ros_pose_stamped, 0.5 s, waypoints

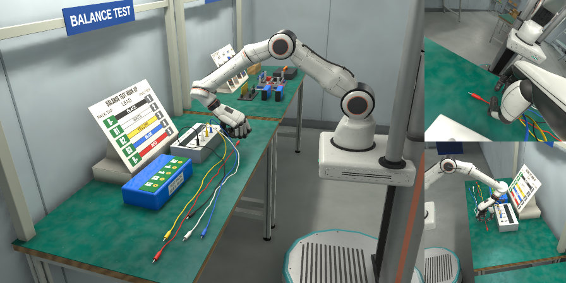R 560 -118 49, -5 -16 -99, -100 9 3, 7, tips 24 46 155, 25 87 157, 9 62 105, -14 57 94, -30 55 84. Base. Camera 229 1411 756, 26 -87 -42, -96 -26 -5
pose: {position: {x: 0.5602, y: -0.1178, z: 0.0493}, orientation: {x: 0.673, y: -0.735, z: 0.043, w: 0.070}}
gripper: {position: 0.0069}
thumb: {thumb_x: 0.0242, thumb_y: 0.0461, thumb_z: 0.1548}
index: {index_x: 0.0249, index_y: 0.0870, index_z: 0.1570}
middle: {middle_x: 0.0091, middle_y: 0.0617, middle_z: 0.1050}
ring: {ring_x: -0.0143, ring_y: 0.0569, ring_z: 0.0940}
little: {little_x: -0.0302, little_y: 0.0552, little_z: 0.0844}
base: {forward: 0.0000, left: 0.0000, turn_left: 0.000}

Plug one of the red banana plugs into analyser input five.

pose: {position: {x: 0.5673, y: -0.1312, z: 0.0437}, orientation: {x: 0.678, y: -0.725, z: 0.075, w: 0.088}}
gripper: {position: 0.0068}
thumb: {thumb_x: 0.0238, thumb_y: 0.0466, thumb_z: 0.1549}
index: {index_x: 0.0261, index_y: 0.0880, index_z: 0.1571}
middle: {middle_x: 0.0090, middle_y: 0.0621, middle_z: 0.1045}
ring: {ring_x: -0.0144, ring_y: 0.0575, ring_z: 0.0931}
little: {little_x: -0.0298, little_y: 0.0551, little_z: 0.0844}
base: {forward: -0.0001, left: 0.0000, turn_left: 0.000}
